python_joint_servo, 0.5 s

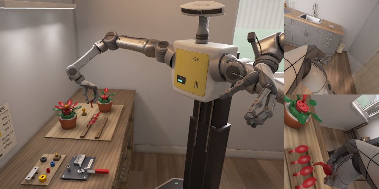R joints 68 86 -106 72 -52 89 -15, 442 -545 204, 11 30 -95, -99 12 -8, 16, tips 15 29 135, 25 75 136, 6 47 125, -12 65 133. L joints 1 75 49 130 -113 100 -72, 457 451 547, 68 -37 -63, -37 -92 13, 104, tips 9 10 133, 25 -112 135, 6 -113 135, -11 -113 131. Torso joints 827. Base. Camera 986 729 785, -56 -74 -37, -80 60 2
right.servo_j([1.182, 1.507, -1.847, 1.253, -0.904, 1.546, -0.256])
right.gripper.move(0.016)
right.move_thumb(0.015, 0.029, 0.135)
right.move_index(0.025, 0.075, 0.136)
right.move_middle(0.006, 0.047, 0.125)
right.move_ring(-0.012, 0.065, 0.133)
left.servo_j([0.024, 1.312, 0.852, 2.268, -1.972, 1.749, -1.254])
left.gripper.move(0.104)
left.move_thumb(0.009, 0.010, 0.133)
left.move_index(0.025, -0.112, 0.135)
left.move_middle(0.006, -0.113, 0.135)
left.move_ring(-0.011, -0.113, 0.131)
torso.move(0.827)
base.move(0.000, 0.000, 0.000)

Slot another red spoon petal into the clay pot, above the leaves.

right.servo_j([1.137, 1.640, -1.888, 1.277, -0.695, 1.460, -0.099])
right.gripper.move(0.002)
right.move_thumb(0.016, 0.032, 0.135)
right.move_index(0.025, 0.073, 0.136)
right.move_middle(0.006, 0.048, 0.125)
right.move_ring(-0.012, 0.065, 0.132)
left.servo_j([0.025, 1.313, 0.851, 2.268, -1.972, 1.749, -1.253])
